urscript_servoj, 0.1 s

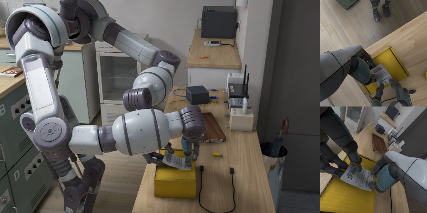R joints 62 43 -42 86 91 -83 -66, 700 -235 101, 1 0 -100, -5 100 0, 26, tips 21 35 153, 30 81 155, 6 80 154. L joints 85 -4 -87 88 53 -94 -79, 611 -262 122, 77 14 -63, 61 16 78, 22, tips 21 -37 154, 30 -79 155, 6 -79 154. Torso joints 515. Base. Camera 931 -1297 820, -29 86 -42, 95 31 0
servoj([1.0828, 0.7458, -0.7403, 1.4928, 1.5801, -1.4428, -1.1552]) # right
rq_move(200) # right
set_thumb([0.021, 0.035, 0.153]) # right
set_index([0.030, 0.081, 0.155]) # right
set_middle([0.006, 0.080, 0.154]) # right
servoj([1.4862, -0.0621, -1.5215, 1.5284, 0.9224, -1.6397, -1.3745]) # left
rq_move(209) # left
set_thumb([0.021, -0.037, 0.154]) # left
set_index([0.030, -0.079, 0.155]) # left
set_middle([0.006, -0.079, 0.154]) # left
set_torso([0.515])
set_base([0.000, 0.000, 0.0000])

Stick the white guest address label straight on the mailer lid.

servoj([1.0798, 0.7437, -0.7420, 1.4850, 1.5768, -1.4398, -1.1633]) # right
rq_move(201) # right
set_index([0.030, 0.082, 0.155]) # right
set_middle([0.005, 0.080, 0.154]) # right
servoj([1.4910, -0.0583, -1.5049, 1.4993, 0.9849, -1.6203, -1.4042]) # left
set_middle([0.006, -0.080, 0.155]) # left
set_base([0.000, 0.000, -0.0001])
